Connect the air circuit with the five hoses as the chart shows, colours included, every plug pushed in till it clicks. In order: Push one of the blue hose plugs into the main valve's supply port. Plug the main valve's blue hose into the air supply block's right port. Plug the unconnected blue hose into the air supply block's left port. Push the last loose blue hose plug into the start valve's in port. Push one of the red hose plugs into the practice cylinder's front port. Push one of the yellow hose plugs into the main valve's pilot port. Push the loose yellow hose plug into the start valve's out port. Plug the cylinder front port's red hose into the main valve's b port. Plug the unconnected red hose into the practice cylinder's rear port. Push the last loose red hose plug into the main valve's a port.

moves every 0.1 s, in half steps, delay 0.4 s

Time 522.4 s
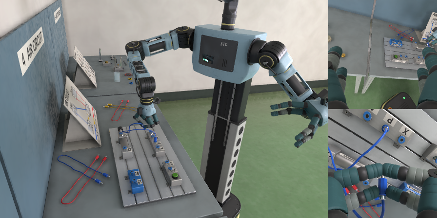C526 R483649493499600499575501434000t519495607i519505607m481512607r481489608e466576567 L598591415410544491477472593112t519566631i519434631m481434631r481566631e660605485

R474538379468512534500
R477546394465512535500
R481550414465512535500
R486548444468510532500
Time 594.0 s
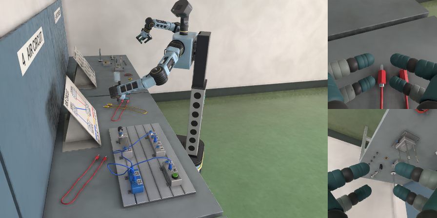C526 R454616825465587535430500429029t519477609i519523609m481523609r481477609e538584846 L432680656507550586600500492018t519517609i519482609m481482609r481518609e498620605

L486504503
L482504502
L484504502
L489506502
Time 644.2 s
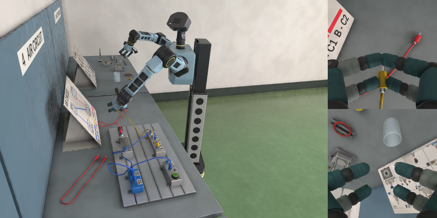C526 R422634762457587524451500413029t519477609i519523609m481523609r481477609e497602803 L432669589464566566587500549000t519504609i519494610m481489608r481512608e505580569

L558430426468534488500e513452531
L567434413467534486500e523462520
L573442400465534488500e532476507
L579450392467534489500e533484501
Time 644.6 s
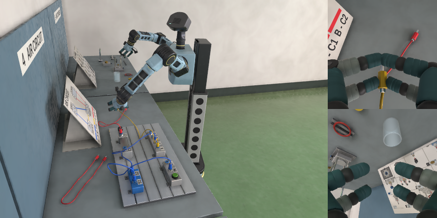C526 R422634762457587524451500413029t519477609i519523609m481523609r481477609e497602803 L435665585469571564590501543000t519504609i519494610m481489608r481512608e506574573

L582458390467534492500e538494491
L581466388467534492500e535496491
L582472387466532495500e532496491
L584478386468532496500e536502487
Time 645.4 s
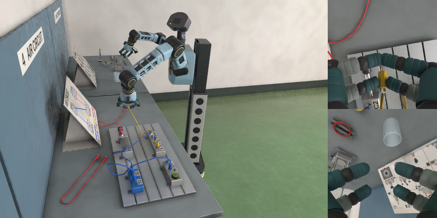C526 R422634762457587524451500413029t519477609i519523609m481523609r481477609e497602803 L458650554496591540600501508000t519504609i519494610m481489608r481512608e516568573

L581500383467530502500
L582504384467530505500
L582506381466530506500
L584512383467532507500
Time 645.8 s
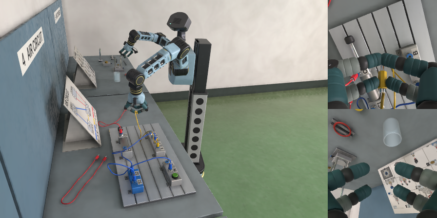C526 R422634762457587524451500413029t519477609i519523609m481523609r481477609e497602803 L473647532501598522599501489000t519504609i519494610m481489608r481512608e524569571

L581516383467532510500
L579520384465534512500
L575524388465534514500
L571528396465534514500
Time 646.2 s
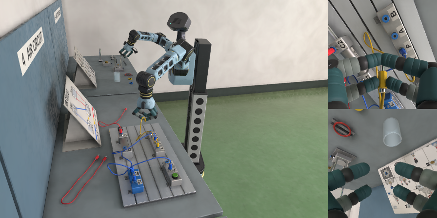C526 R422634762457587524451500413029t519477609i519523609m481523609r481477609e497602803 L484648514500600506596501474000t519504609i519494610m481489608r481512608e529571569

L567532403466534516500
L559536412466534519500
L550538423467534520500
L540542436469534522500
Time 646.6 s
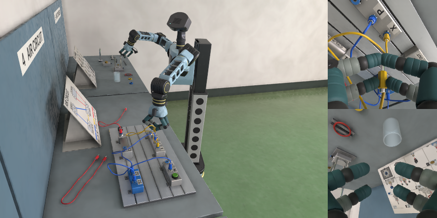C526 R422634761457587524451500413029t519477609i519523609m481523609r481477609e497602803 L499651492491599486588502453000t519504609i519494610m481489608r481512608e538579565

L531542450470534523500
L521540466474530522500
L511534480479524518500
L506522492486516512500
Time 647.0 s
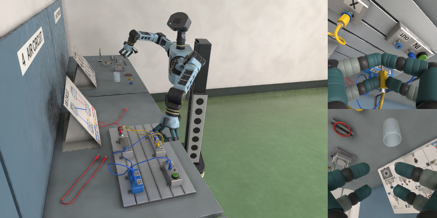C526 R422634761457587524451500413029t519477609i519523609m481523609r481477609e497602803 L508658477476593473577501436000t519504609i519494610m481489608r481512608e546588562

hold
hold
hold
hold
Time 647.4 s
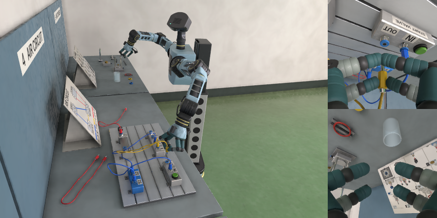C526 R422634761457587524451500413029t519477609i519523609m481523609r481477609e497602803 L510664470459585466565501424000t519504609i519494610m481489608r481512608e551597561

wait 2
L504506502
L505516503
L505528503499500498500
L505532503
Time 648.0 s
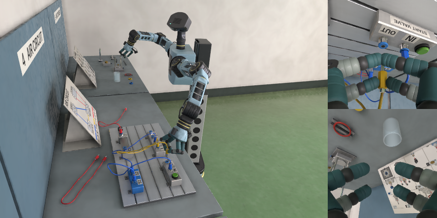C526 R422634761457587524451500413029t519477609i519523609m481523609r481477609e497602803 L510665470458584465564500423000t519504609i519494610m481489608r481512608e552597561

L503530503
L501522502
L503516503
L503512503
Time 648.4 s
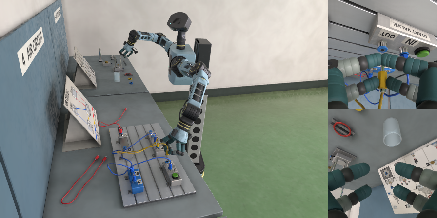C526 R422634761457587524451500413029t519477609i519523609m481523609r481477609e497602803 L511667470458584465564500423000t519504609i519494610m481489608r481512608e552598560

L503510503
L501508502498500501500
hold
hold
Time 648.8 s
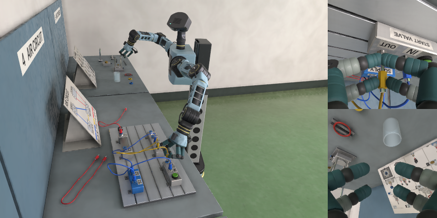C526 R422634761457587524451500413029t519477609i519523609m481523609r481477609e497602803 L511672470458584465563499423000t519504609i519494610m481489608r481512608e551600560

hold
hold
hold
L501508502t500488489i500518483m500515488r500485488
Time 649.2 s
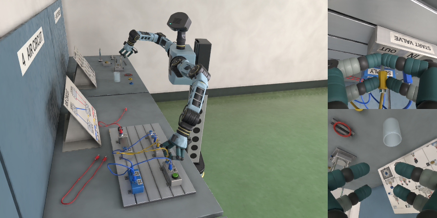C526 R422634762457587524451500413029t519477609i519523609m481523609r481477609e497602803 L511674470458583464564499423000t519504609i519494610m481489608r481512607e551601560

L501518502i500518482m500516487r500484487
L500526500
L497528497
L497530497
L496532495m500515488r500485488
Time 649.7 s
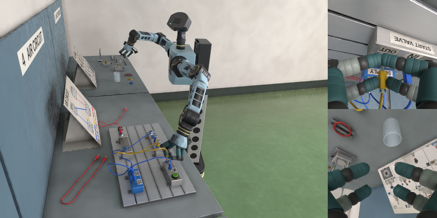C526 R422634762457587524451500413029t519477609i519523609m481523609r481477609e497602803 L511674470458583464564499423000t519503609i519494610m481489608r481512607e551601560

L496530495r500485489
L497526497
L499516498i500518484
L500508500
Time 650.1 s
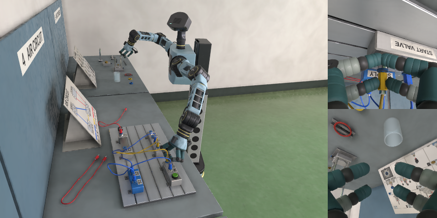C526 R422634763457587524451499413029t519477609i519523609m481523609r481477609e497602803 L511677470457583464564499423000t519503609i519494609m481489607r481511607e550604559

L503500500
L503494500
L501494502500500500500t500488490
L501494502
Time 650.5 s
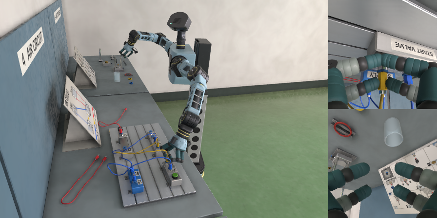C526 R422634762457587524451500413029t519477609i519523609m481523609r481477609e497602803 L511677470458583464564499423000t519503608i519494609m481489607r481512607e550604559

Lr500484488
hold
hold
Lt500490491i500516485m500514489r500486489
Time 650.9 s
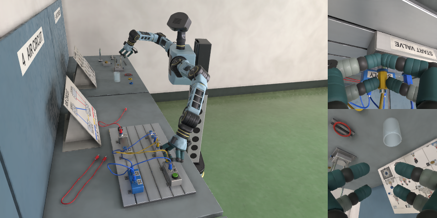C526 R422634761457587524451500413029t519477609i519523609m481523609r481477609e497602803 L511676470458584464564499423000t519503608i519494609m481489607r481512607e551602559

Lt500500497i500506493m500506495r500493495
Lt500510500i500493499m500497500r500503500
Lt500511500i500488500m500493501r500506501
Lt500511501m500493501r500507501
Lt500507501r500505501
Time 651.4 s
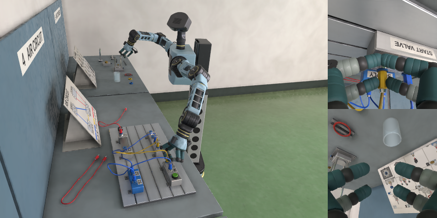C526 R422634761457587524451500413029t519477609i519523609m481523609r481477609e497602803 L511676470458583464564499423000t519503608i519494609m481489608r481512608e551602559

Lm500498501r500502501
hold
L505488506503498497500m500501500
L509470513508492491500
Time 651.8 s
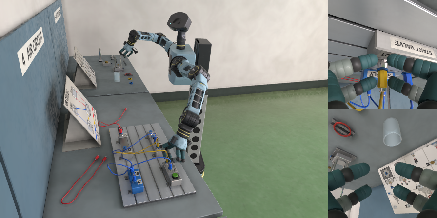C526 R422634762457587524451500413029t519477609i519523609m481523609r481477609e497602803 L511676470458583464564499423016t519516609i519484609m481482609r481517609e551602559

L512450526514486485500
L508438540520480480500
L503432553523478478500
L494432563526476475500
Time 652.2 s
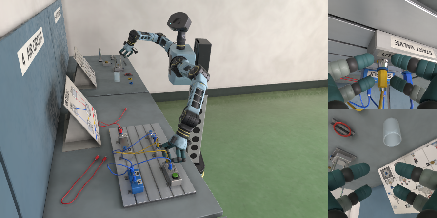C526 R422634761457587524451500413029t519477609i519523609m481523609r481477609e497602803 L511675471460585465565499424020t519518609i519482609m481482609r481519609e551600560

L485436574527476476500t500505500i500495500m500495500r500505500
L476442582530476477500
L469448590530478480500
L462454596531478481500
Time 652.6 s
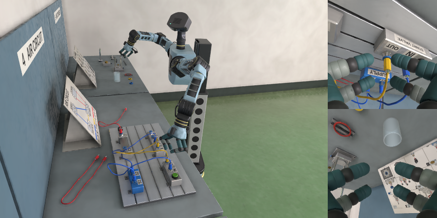C526 R422634762457587524451500413029t519477609i519523609m481523609r481477609e497602803 L513666477473591470572499431020t519518609i519482609m481482609r481519609e549591562

L459460599532478483500
L458466595531478484500
L466476577524484488500
L480488547515490493500
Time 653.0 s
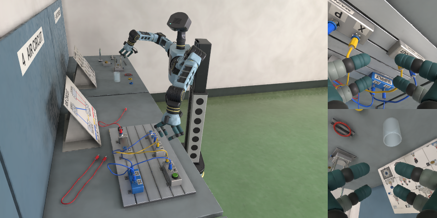C526 R422634761457587524451500413029t519477609i519523609m481523609r481477609e497602803 L508656493490598484582499443029t519523609i519477609m481477609r481523610e542575567

L493494522
hold
hold
hold
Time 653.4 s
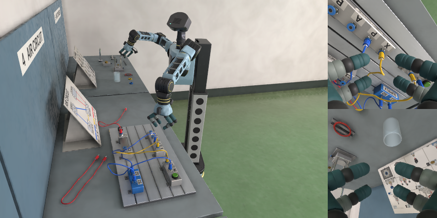C526 R422634762457587524451500413029t519477609i519523609m481523609r481477609e497602803 L502651506499600497588499452030t519523609i519477609m481477609r481523609e537570571

B500500499
B497496490
B492489473
B486482455
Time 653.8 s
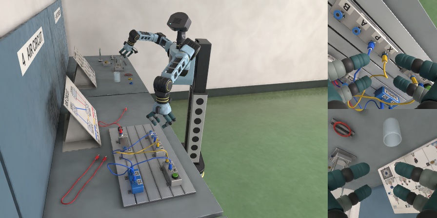C526 R422634762457587524451500413029t519477609i519523609m481523609r481477609e497602803 L502651507500600498588500452030t519523609i519477609m481477609r481523609e537570571

B482477442
B481475437
B482475440
B484479449
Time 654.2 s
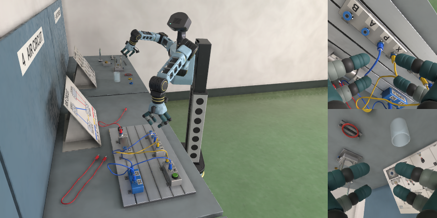C526 R430634773459587527445500416029t519477609i519523609m481523609r481477609e508602810 L492652514500600499584500446030t519523609i519477609m481477609r481523609e532569576

B489486465
B495494483
hold
hold
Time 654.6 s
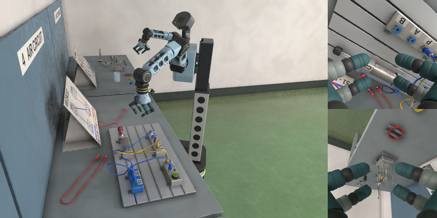C526 R452634800463587533433499426029t519477609i519523609m481523609r481477609e531602822 L474650534499600498575500434030t519523609i519477609m481477609r481523609e523569586

hold
hold
hold
hold
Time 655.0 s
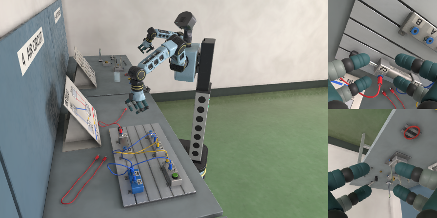C526 R459634806464587535430500429029t519477609i519523609m481523609r481477609e543602827 L469651539499600499572500431030t519523609i519477609m481477609r481523609e519570592

hold
hold
L495494533506494494500
L487488566513488487500
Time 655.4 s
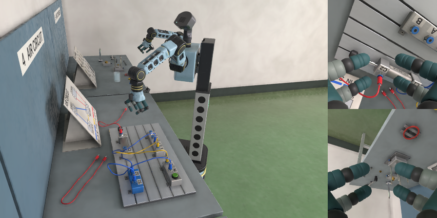C526 R459634806464587535430500429029t519477609i519523609m481523609r481477609e543602827 L469651540499600499572500431030t519523609i519477609m481477609r481523609e520570592

L477484603521482483500
L472486621526478479500
L468490630529476478500
L466494634532476478500e476502503
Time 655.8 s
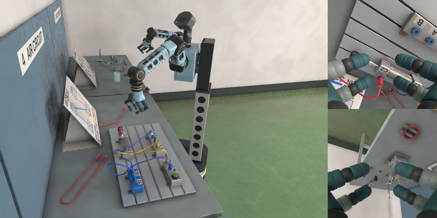C526 R459634806464587535430500429029t519477609i519523609m481523609r481477609e543602827 L468650544502600502574500433030t519523609i519477609m481477609r481523609e518568593

L463500634533476479500e479512495
L463506634532476481500e477518492
L462514631534474482500e467520495
L461520630536474483500
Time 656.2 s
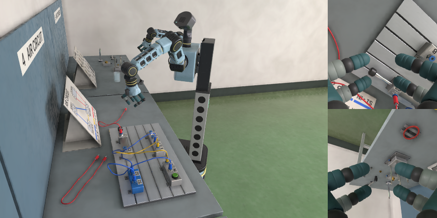C526 R459634806465587535430500429029t519477609i519523609m481523609r481477609e543602827 L464649562511598515581499442030t519523609i519477609m481477609r481523609e514566596

L460526627538472482500
L460532625539472485500
L461540616541472486500
L465548606541472489500e464552478
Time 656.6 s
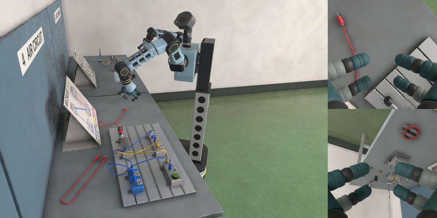C526 R459634806464587535430500429029t519477609i519523609m481523609r481477609e543602827 L457650584519592534589499454030t519523609i519477609m481477609r481523609e510567596

L467556591543472490500e466562475
L471562579542470492500e472572469
L474568564541470494500
L479574549539472495500
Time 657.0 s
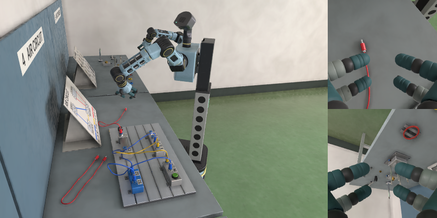C526 R459634806464587535430500429029t519477609i519523609m481523609r481477609e543602827 L449657607520579558595498469030t519523609i519477609m481477609r481523609e502575593

L486572532536474497500
L493562517530478498500
L498540506520484499500
hold
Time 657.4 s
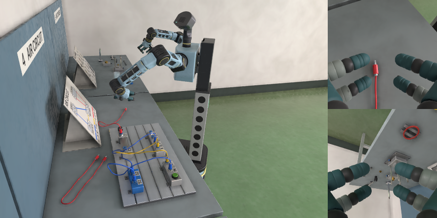C526 R459634806464587535430500429029t519477609i519523609m481523609r481477609e543602827 L444668620513562577599498484030t519523609i519477609m481477609r481523609e498588588

hold
hold
hold
hold
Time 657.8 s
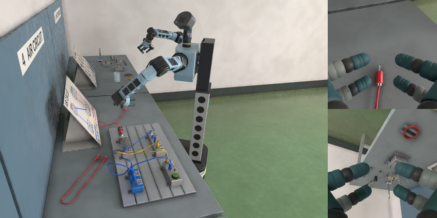C526 R459634806464587535430500429029t519477609i519523609m481523609r481477609e543602827 L443676622506550586600498494030t519523609i519477609m481477609r481523609e499600584

L499514509501504503500t500499499i500502499m500502499r500498499
L498530518501508503500t500496498i500506497m500506497r500494497
L497544519501508503500t500499500i500502499m500502499r500497499
L497548515t500496498i500506497m500506497r500494497
L499542509499502502500t500499500i500501500m500501500r500499500
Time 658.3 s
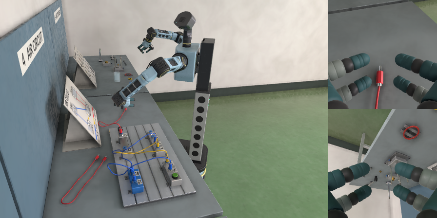C526 R459634806464587535430500429029t519477609i519523609m481523609r481477609e543602827 L443676622505550586600499494030t519523609i519477609m481477609r481523609e499600584

L501534506t500497499i500504499m500504499r500496499
L502520504t500501502i500498502m500498502r500502502
hold
Li500497502m500497502
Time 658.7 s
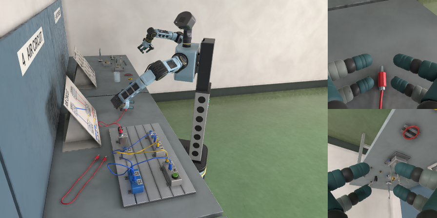C526 R459634806464587535430500429029t519477609i519523609m481523609r481477609e543602827 L442683625509550586600500490021t519519607i519482607m481482607r481518607e495606585

Lt500495500i500504501m500503502r500497502
Lt500495500m500503502
Lt500495500m500503502
Lt500495500i500505500m500504501r500496501
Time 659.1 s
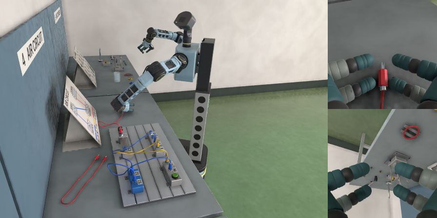C526 R459634806464587535430500429029t519477609i519523609m481523609r481477609e543602827 L442686625509550586599500490022t519520609i519481608m481483607r481517607e493607586

Lt500495500i500505500m500504501r500496501
Lt500495500i500505500m500504501r500496501
Lt500495500i500505500m500499501r500501501
Lt500495500i500505500
